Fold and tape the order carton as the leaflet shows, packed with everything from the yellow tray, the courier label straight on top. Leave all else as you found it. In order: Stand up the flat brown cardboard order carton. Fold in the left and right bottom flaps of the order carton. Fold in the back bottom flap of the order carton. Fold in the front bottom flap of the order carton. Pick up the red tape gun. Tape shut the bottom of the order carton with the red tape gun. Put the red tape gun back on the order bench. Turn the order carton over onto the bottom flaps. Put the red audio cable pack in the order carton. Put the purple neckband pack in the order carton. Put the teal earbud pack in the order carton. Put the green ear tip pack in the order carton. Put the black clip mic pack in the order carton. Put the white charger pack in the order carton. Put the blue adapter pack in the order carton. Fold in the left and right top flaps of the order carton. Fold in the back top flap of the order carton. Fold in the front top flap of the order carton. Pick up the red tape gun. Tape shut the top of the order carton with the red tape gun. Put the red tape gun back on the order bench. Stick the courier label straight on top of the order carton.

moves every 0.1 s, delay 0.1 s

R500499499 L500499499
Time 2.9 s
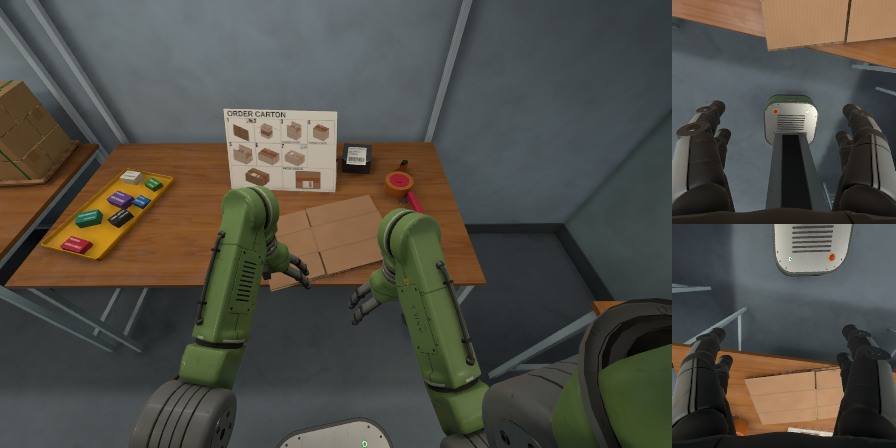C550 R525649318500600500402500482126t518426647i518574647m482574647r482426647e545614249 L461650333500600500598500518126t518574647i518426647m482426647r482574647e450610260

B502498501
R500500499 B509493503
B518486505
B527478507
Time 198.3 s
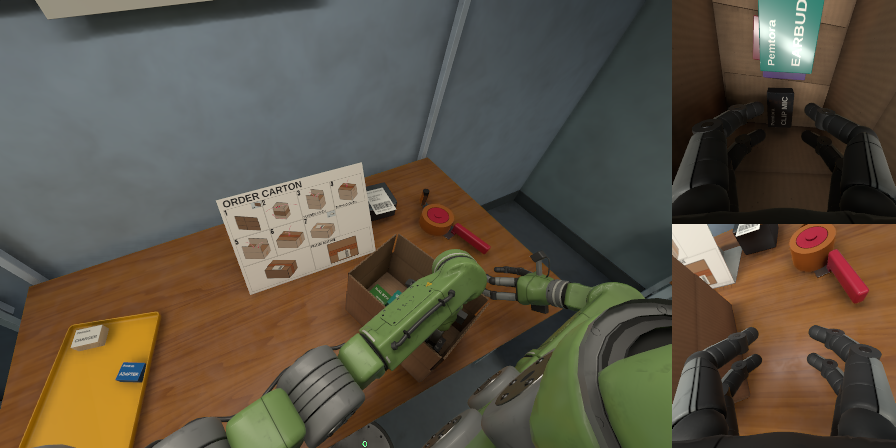C550 R600671346456568559589525538055t518464646i518536647m482536647r482464647e564628266 L557674318510600500564493576046t518531646i518469647m482469647r482531646e490614270

L480451516505488497500
L477452517506489498500t500501500m500499500r500501500
L473455518507489499500
L466462517507487500500
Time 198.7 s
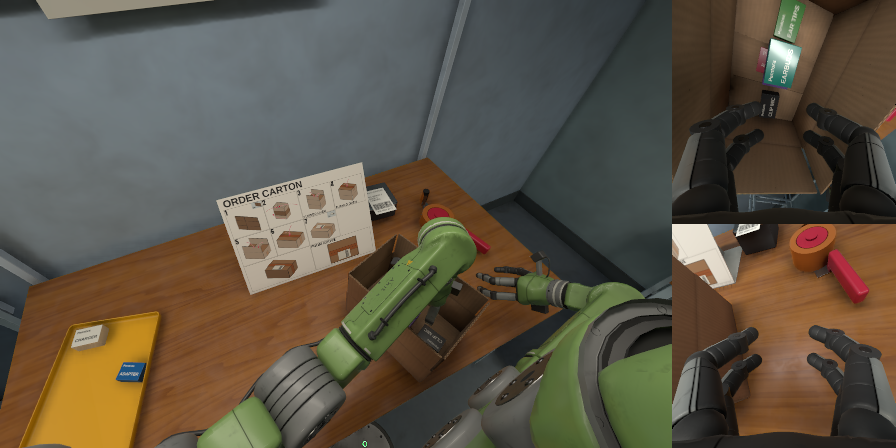C550 R601671346456568559589525538055t518464646i518536647m482536647r482464647e564628266 L548650326516598512548482586049t518533646i518467646m482467647r482533646e482610269

L458470516506485499500t500503500i500497500m500497500r500503500
L452479516506484497500t500509500i500491500m500491500r500509500
L448486516506484496500t500514500i500486500m500486500r500514500
L446490516506485496500t500513500i500486500m500487500r500514500
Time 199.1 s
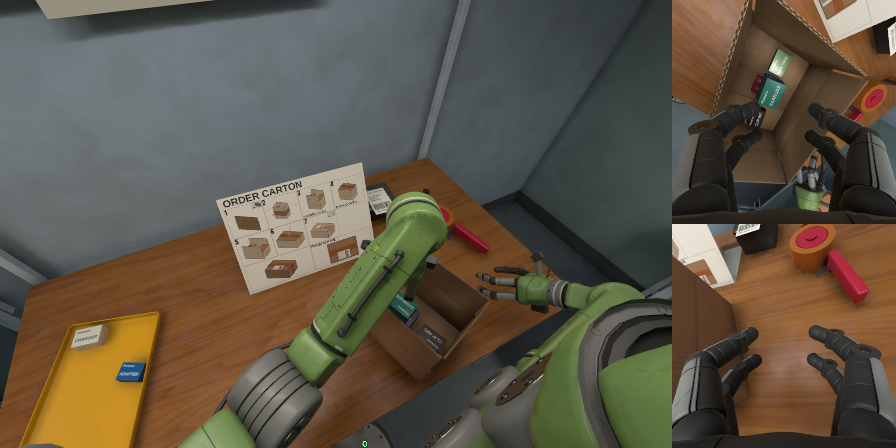C550 R601671346456568559589525538055t518464646i518536647m482536647r482464647e564628266 L533639333515596523530473592057t518537646i518464647m482464647r482536646e475610267

L446492515505485496500i500491500m500491500r500509500
L446497512502485496500
L446502508500486496500
L446507504499486496500
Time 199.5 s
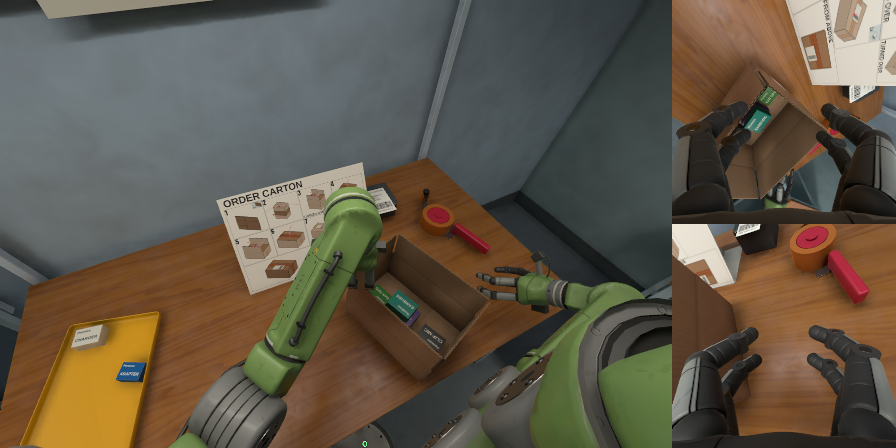C550 R601670346456568559589525538055t518464646i518536647m482536647r482464647e564628266 L510636340516593532507466594082t518549646i518451647m482451647r482549647e463614262

L446511502498485496500
L446514500497485497500
L446515498497485497500e484510488
L447516496497485497500
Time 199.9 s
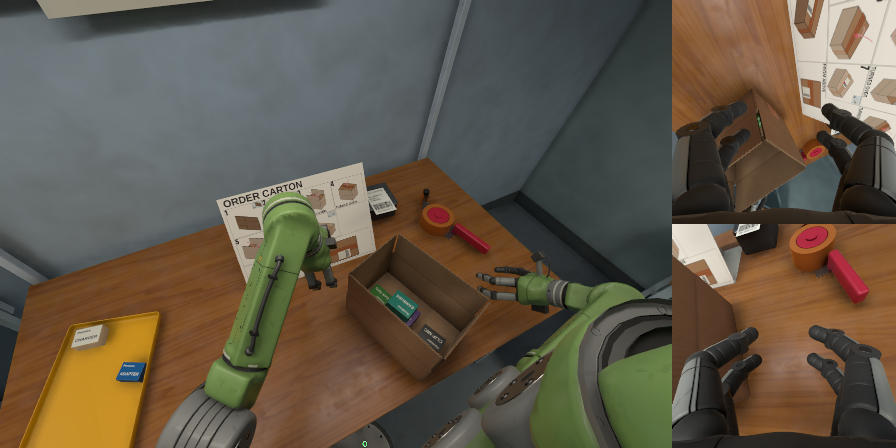C550 R601670346456568559589525538055t518464646i518536647m482536647r482464647e564628267 L487640341515593533484469594083t518549646i518451647m482451647r482549647e454618256

L448516496496486498500
L448515496496486498500
L447516495496485498500
L446514494496484498500
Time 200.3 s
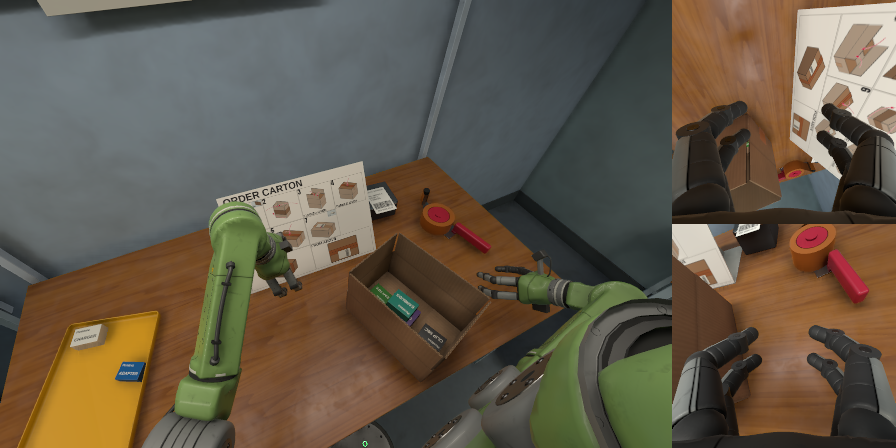C550 R601670346456568559589525538055t518464646i518536647m482536647r482464647e565628267 L464646340512594531463476590083t518549646i518451647m482451647r482549647e448620251

L446512493496484498500
L446510493496484498500
L446509493496484498500
L446509493496484498500
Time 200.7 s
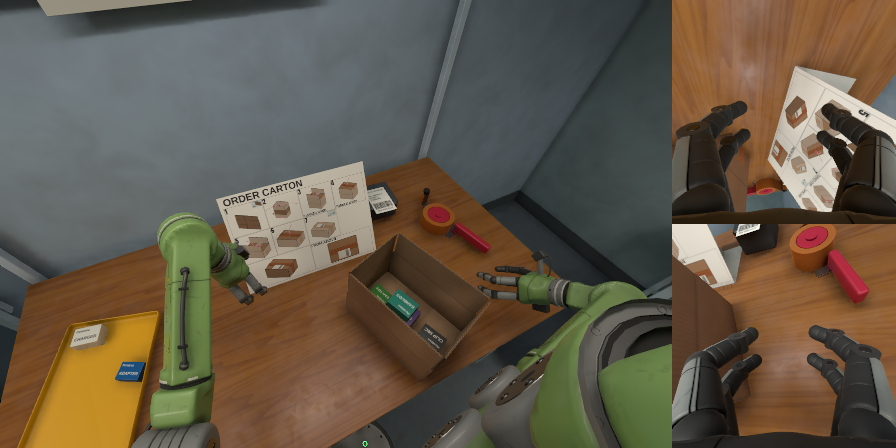C550 R601670346456568559589525538055t518464646i518536647m482536647r482464647e565628267 L441652338510596527442483580083t518549646i518451647m482451647r482549647e444620249

L446510492496484498500
L446511491496483498500
L447512490496483499500
L447512489495484499500
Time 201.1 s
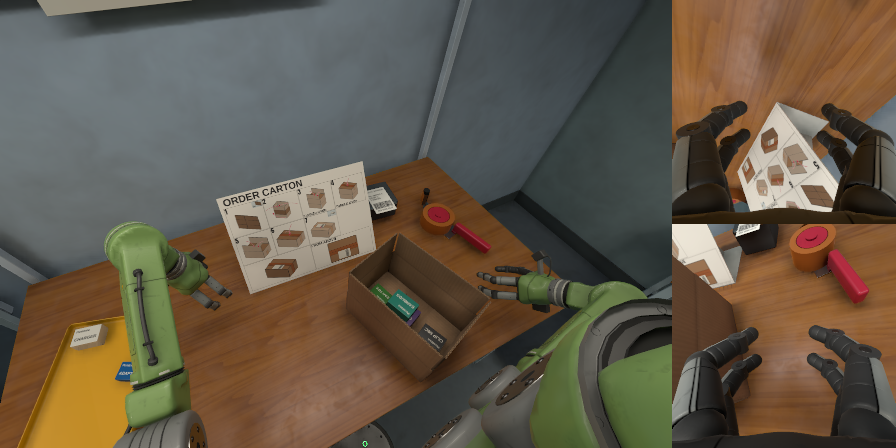C550 R601670346456568559589525538055t518464646i518536647m482536647r482464647e565628267 L417657335508597524424491564083t518549646i518451647m482451647r482549647e439620252

L447511488495484499500
L447510488495483499500
L447509488495483499500
L447508488495483500500
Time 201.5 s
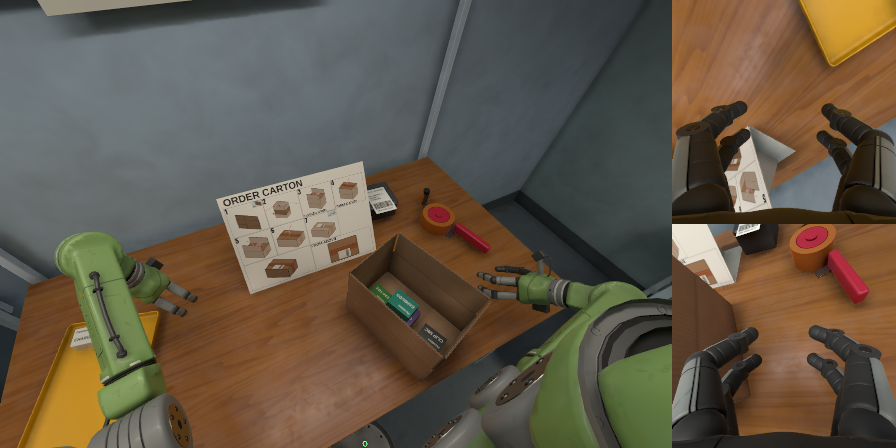C550 R601669346456568559589525538055t518464646i518536647m482536647r482464647e565628267 L394662330506598518410497544083t518549646i518451647m482450647r482549647e432619256

L447508488495483500500
L447508488495482500500
L447508488495482500500
L447509488495483501500
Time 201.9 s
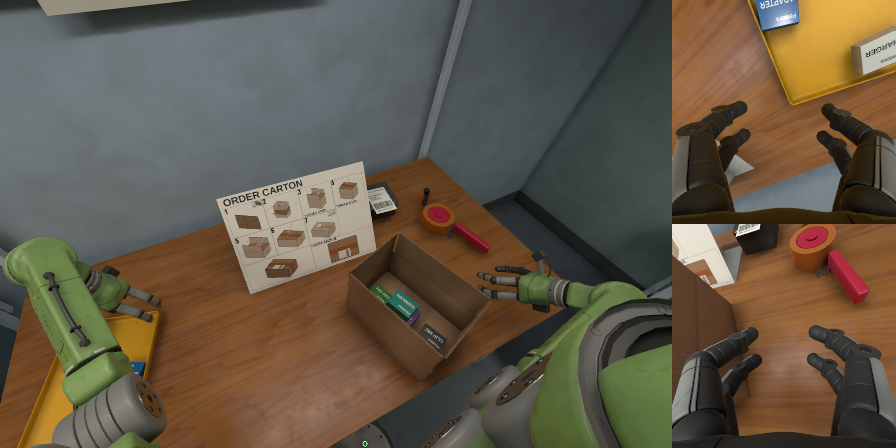C550 R601669346456568559589525538055t518464646i518536647m482536647r482464647e565628267 L372666324504599511402502519083t518549646i518451647m482450647r482549647e421616262

L447509488495483502500
L447509488495483502500
L449508489495483502500
L458507491496486502500
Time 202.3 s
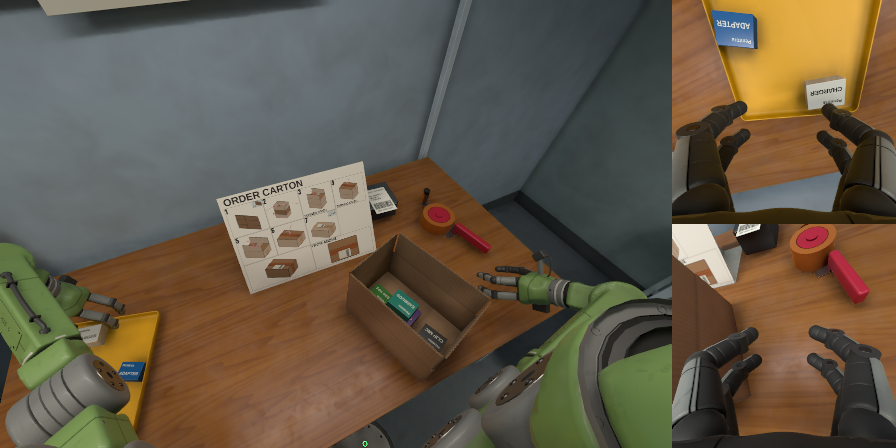C550 R601669346456568559589525538055t518464646i518536647m482536647r482464647e565628266 L348670319502600504400502493083t518549646i518451647m482450647r482549647e407611267

L470505494498490502500
L484502497499495502500
hold
L501498500
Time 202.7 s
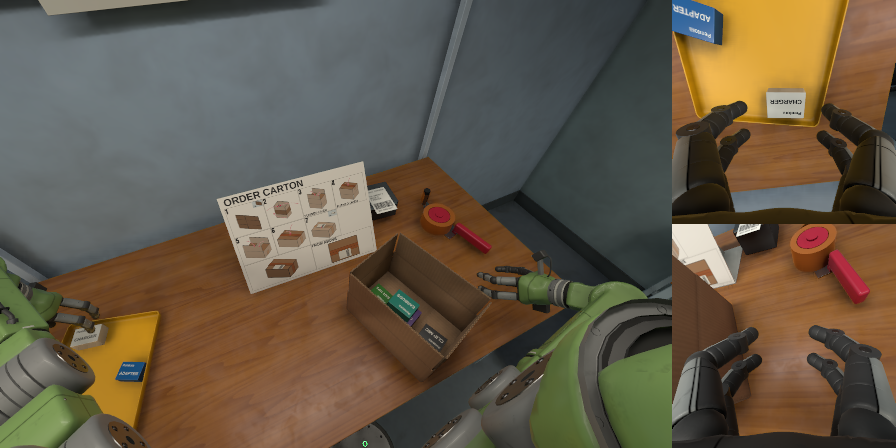C550 R601669346456568559589525538055t518464646i518536647m482536647r482464647e565628266 L335673316501600500403501477083t518549646i518451647m482450647r482550647e397607270

hold
hold
hold
L501500500
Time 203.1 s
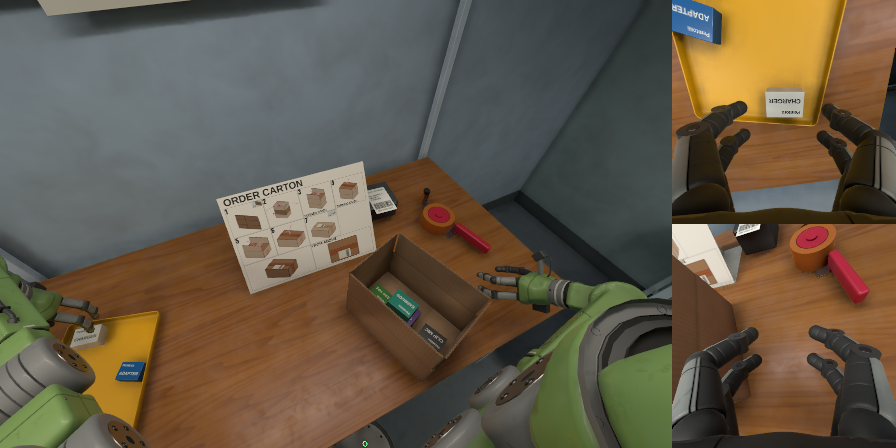C550 R601669346456568559589525538055t518464646i518536647m482536647r482464647e565628266 L335673316500600500403500478083t518549646i518451647m482450647r482549647e397607271

hold
hold
hold
Re500494500 L502515500500499500500e499499501
Re500493500 L502530500e499504502
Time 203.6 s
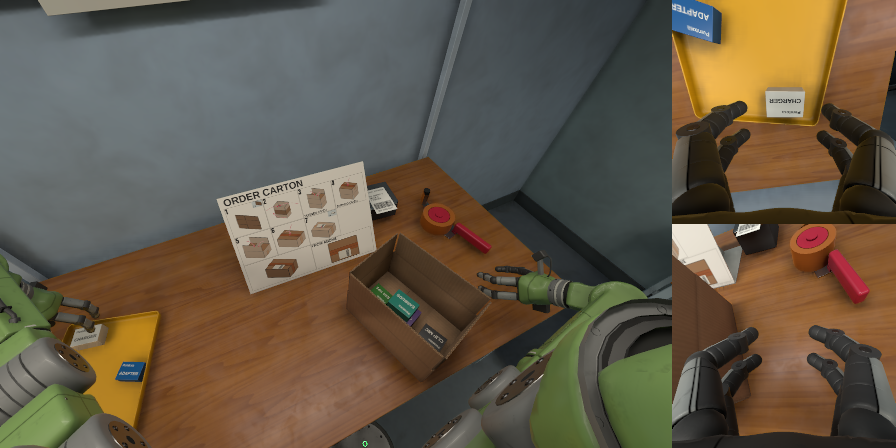C550 R601669346456568559589525538055t518464646i518536647m482536647r482464647e565628266 L335673316500600500403500478083t518549646i518451647m482450647r482549647e397607271

L501532500500499500500
L501528499
L501523500
L501521499
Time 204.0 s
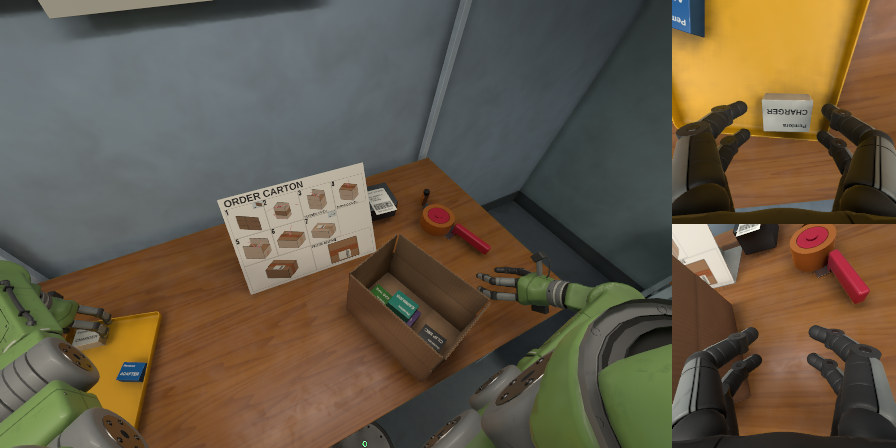C550 R601670346456568559589525538055t518464646i518536647m482536647r482464647e565627266 L335687316500600500403500476083t518549646i518451647m482450647r482550647e396610272

L500512499
hold
hold
Lt500495501i500503500m500502500r500497500
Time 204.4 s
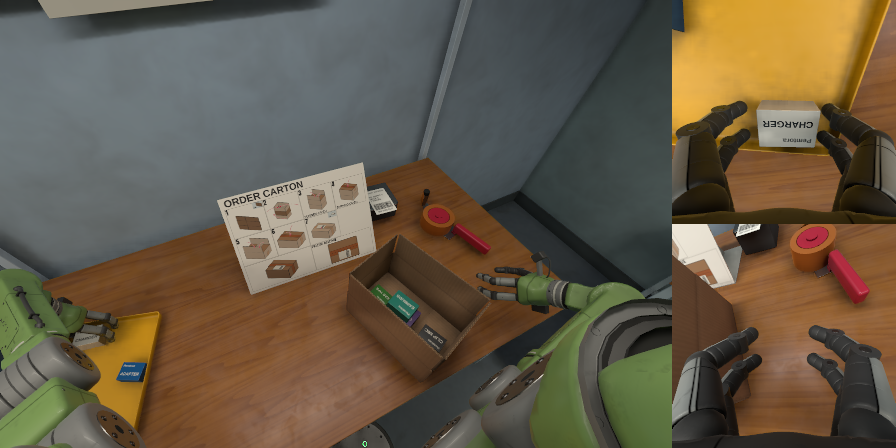C550 R601670346456568559589525538055t518464646i518536647m482536647r482464647e565627266 L335693316500600500403500476083t518549646i518451647m482450647r482550647e396611272

Lt500490501i500508500m500508500r500491500
Lt500488500i500512500m500512500r500488500
Li500512500m500512500r500488500
Li500505500m500510500r500495500
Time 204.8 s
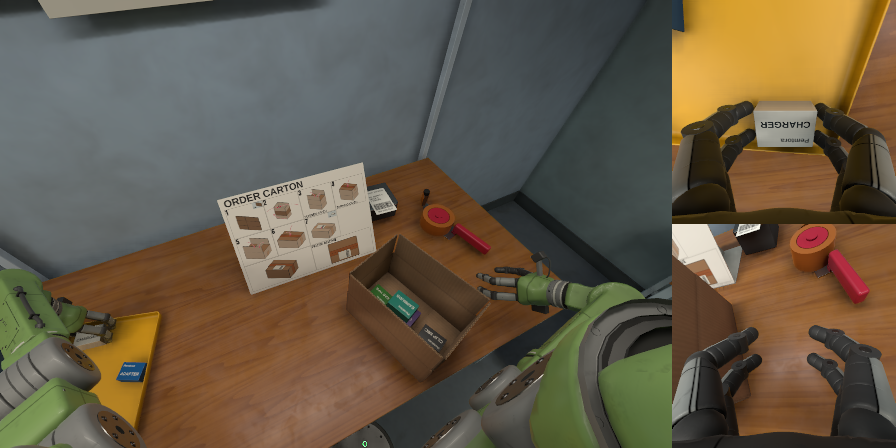C550 R601670346456568559589525538055t518464646i518536647m482536647r482464647e565627266 L335693316500600500403500476063t518539647i518460647m482459647r482540647e396611272

Lt500501500i500499500m500501500r500501500
Lt500497499i500505499m500504499r500494499
Lt500492499i500511498m500509498r500488498
L501497499
L501489499m500509499r500489499
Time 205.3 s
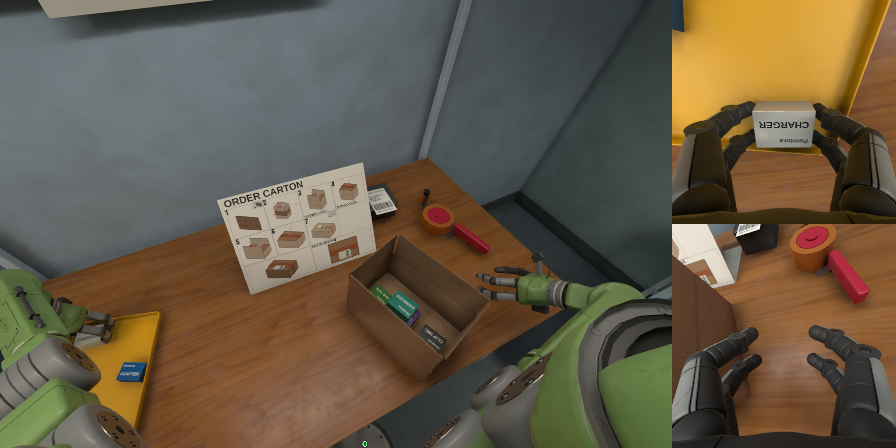C550 R601670346456568559589525538055t518464646i518536647m482536647r482464647e565627266 L335693316500600500403500476059t518537646i518462646m482463646r482538646e396611272

L501479500i500510499m500509499
L501467500
L500460499
L500472499
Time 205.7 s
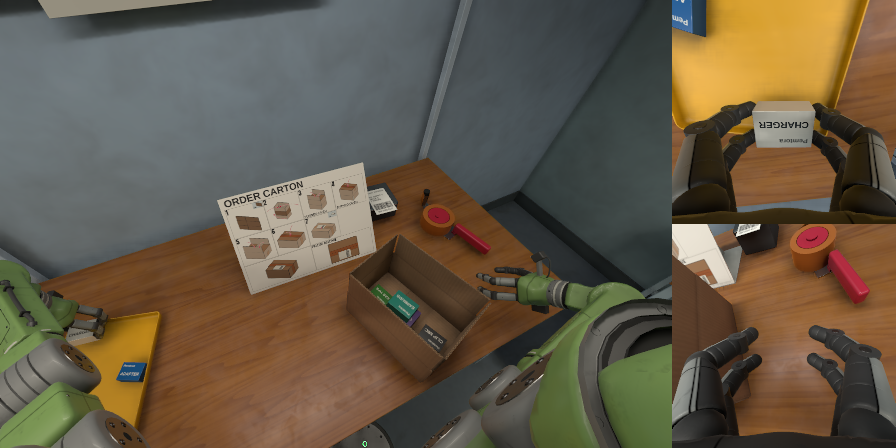C550 R601670346456568559589525538055t518464646i518536647m482536647r482464647e565627266 L336682316500600500403500476059t518537646i518462646m482463646r482538646e397610271

L501489499
hold
hold
L522496504502507499500
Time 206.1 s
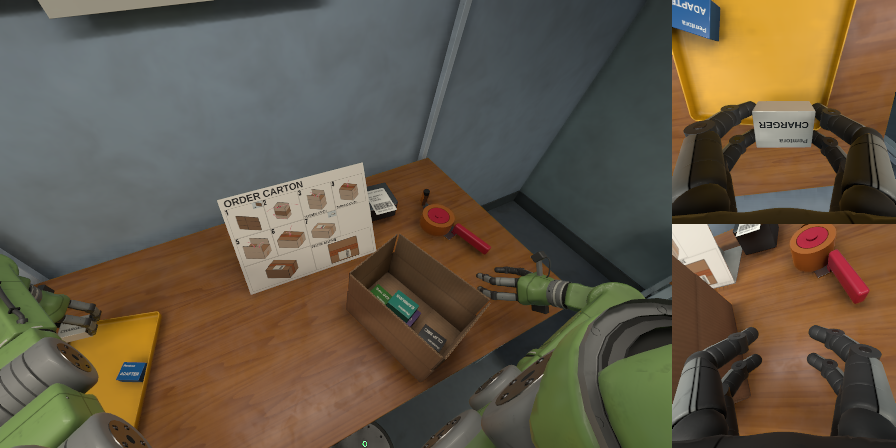C550 R601670346456568559589525538055t518464646i518536647m482536647r482464647e565627266 L336677316500600500403500476059t518537646i518462646m482463646r482538646e397608271

L544492509504514499500
L554491511504518500500
L555490512505519500500
L554488513505518499500
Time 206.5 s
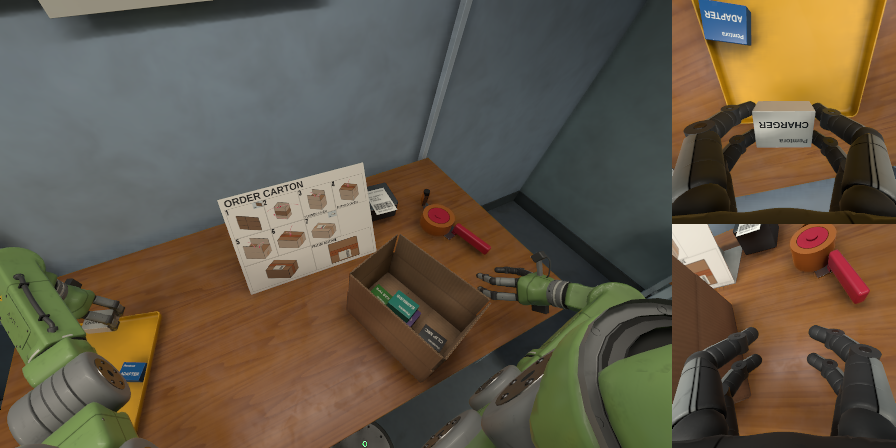C550 R601670346456568559589525538055t518464646i518536647m482536647r482464647e565627266 L353675321500600505400500496059t518537646i518462646m482463646r482538646e408613267

L551484514505517499500
L549482515506517499500
L550482515506517500500
L551483513506517500500
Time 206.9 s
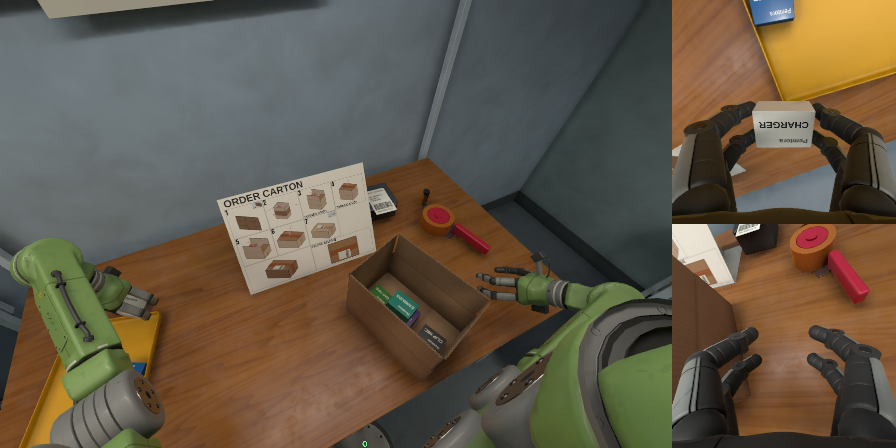C550 R601671346456568559589525538055t518464646i518536647m482536647r482464647e565627266 L375668327502599513402499522059t518537646i518462646m482463646r482538646e422616262

L553485512506517501500
L553487512505518501500
L553488511505518501500
L553488510505517502500
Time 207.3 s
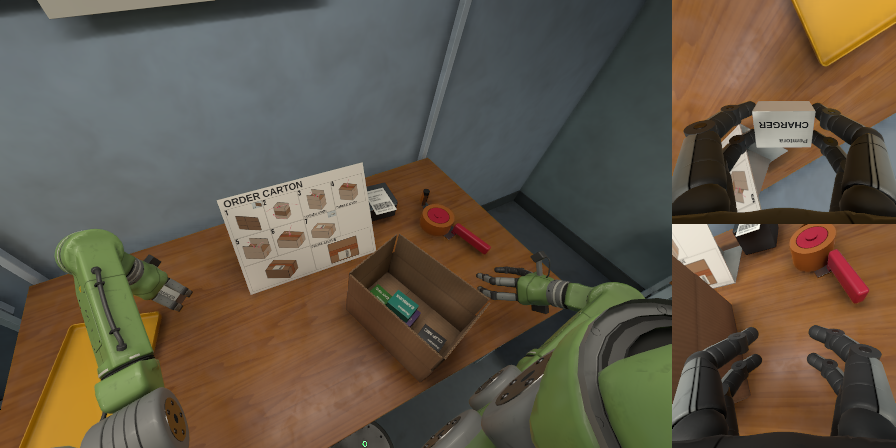C550 R601671346456568559589525538055t518464646i518536647m482536647r482464647e565627267 L397662333504598520411494546059t518537646i518462646m482463646r482538646e432617257

L553487510505517502500
L553487509504517502500
L553486508504517503500
L553487506504517503500
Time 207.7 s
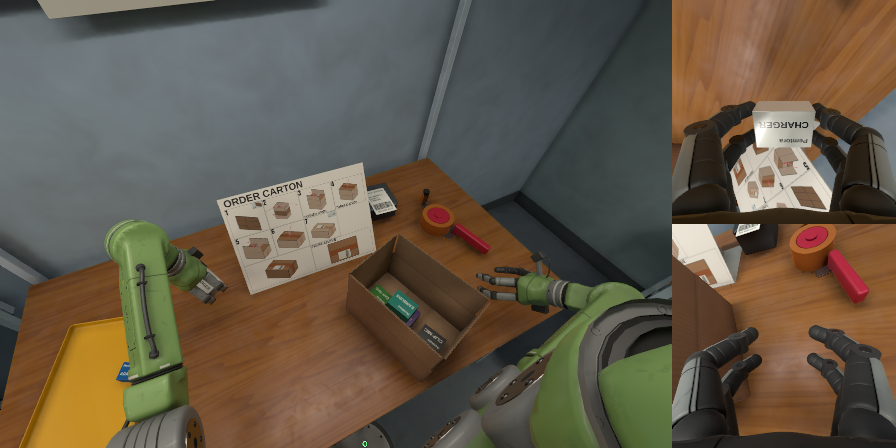C550 R601671346456568559589525538055t518464646i518536647m482536647r482464647e565627267 L420656338505597525426487566059t518537646i518462646m482463646r482538646e440618252

L553487506504517502500
L554487505504517502500
L553488504504516503500
L553487504504516503500
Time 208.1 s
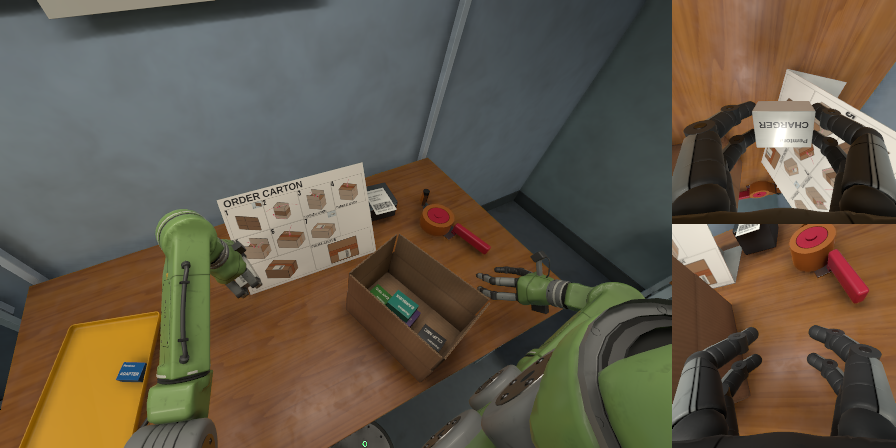C550 R601671346456568559589525538055t518464646i518536647m482536647r482464647e565627267 L444651341507595529445479581059t518537646i518462646m482463646r482538646e444617250

L553485503504516503500
L552483503504516503500
L551483502504516503500
L551483501504515503500
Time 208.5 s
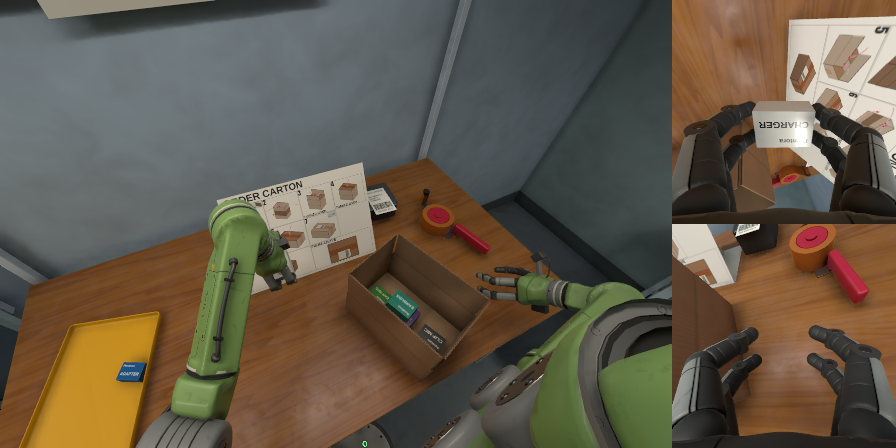C550 R601671346456568559589525538055t518464646i518536647m482536647r482464647e564627267 L467645343509594533467471590059t518537646i518462646m482463646r482538646e448616252

L552484500504515503500
L552484499504515504500
L552485498503515504500
L553488496502515505500
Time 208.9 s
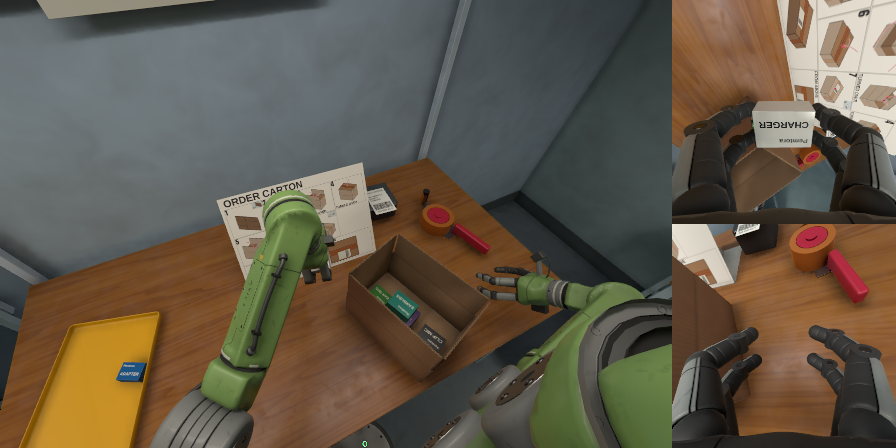C550 R601671346456568559589525538055t518464646i518536647m482536647r482464647e564627267 L490638343510593536490465593059t518537646i518462646m482463646r482538646e455614256

L553491493502515505500
L553496490501515505500
L553500488499514505500
L552504485497514506500
